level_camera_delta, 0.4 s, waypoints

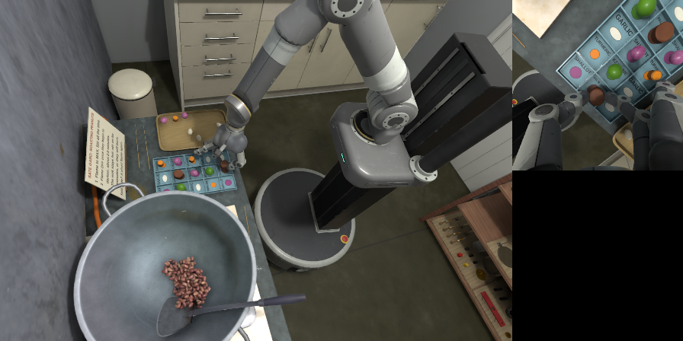R 44 903 537, -9 98 -15, -86 -1 51, 25, tips 0 -26 175, 30 106 171, 0 22 178, -30 106 172. Base. Camera 950, 16 86 49, 98 -18 0

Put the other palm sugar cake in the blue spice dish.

R501518497499500500486t500503499i500505496m500493498r500505496
